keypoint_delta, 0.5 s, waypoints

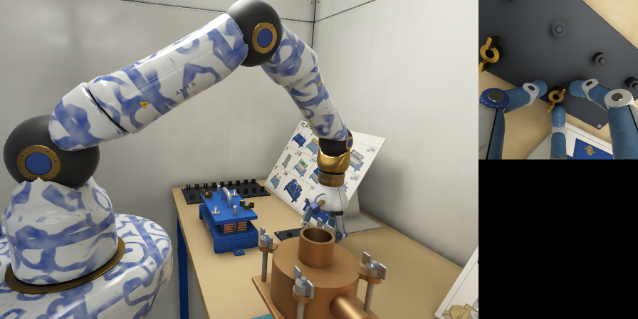R 223 361 620, 0 100 0, -39 0 92, 31, tips 0 -24 147, 20 12 147, -20 12 147. Base. Camera 1232, 1 25 97, 100 -2 0

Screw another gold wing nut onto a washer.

R500501500493499515506499485t500509500i493495500m507496500 B500500500
